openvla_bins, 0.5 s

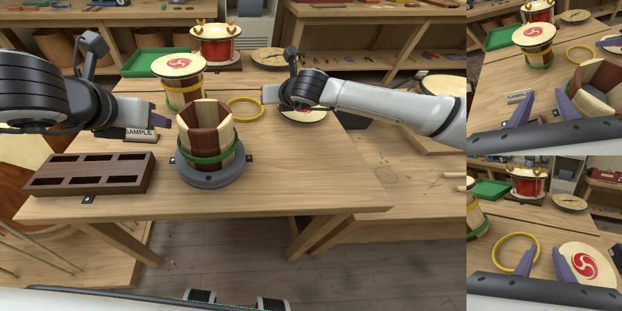R 127 -196 611, -10 -24 97, 99 -9 8, 42. L -195 -82 442, 7 -6 100, 99 11 -7, 56. Base. Head 6 49. Camera 404, 0 -65 -76

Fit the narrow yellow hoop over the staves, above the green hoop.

117 126 150 120 146 148 78 128 128 128 128 128 128 112 128 128 128 128 128
